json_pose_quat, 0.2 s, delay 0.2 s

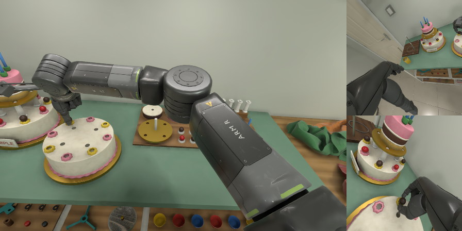R 693 -38 103, 0 0 -100, 100 -7 0, 10, tips 15 29 124, 15 63 125, 7 44 64, -10 41 58, -21 41 52. L 462 373 356, 0 0 -100, -100 0 0, 96, tips 15 12 123, 21 -106 124, 4 -106 125, -13 -107 122, -28 -104 102. Base. Head -35 30. Camera 142 -50 475, 63 -50 -59, -57 -82 8
{"right": {"position": [0.693, -0.038, 0.103], "rotation": [0.000, -0.730, -0.683, -0.001], "gripper": 0.010, "thumb": [0.015, 0.029, 0.124], "index": [0.015, 0.063, 0.125], "middle": [0.007, 0.044, 0.064], "ring": [-0.010, 0.041, 0.058], "little": [-0.021, 0.041, 0.052]}, "left": {"position": [0.462, 0.373, 0.356], "rotation": [0.002, 0.707, -0.707, 0.000], "gripper": 0.096, "thumb": [0.015, 0.012, 0.123], "index": [0.021, -0.106, 0.124], "middle": [0.004, -0.106, 0.125], "ring": [-0.013, -0.107, 0.122], "little": [-0.028, -0.104, 0.102]}, "base": [0.000, 0.000, 0.000], "head": [-0.608, 0.519]}

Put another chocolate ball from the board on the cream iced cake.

{"right": {"position": [0.694, -0.039, 0.103], "gripper": 0.016, "thumb": [0.015, 0.024, 0.124], "index": [0.015, 0.068, 0.126], "middle": [0.007, 0.043, 0.067], "ring": [-0.010, 0.040, 0.062], "little": [-0.021, 0.039, 0.055]}}
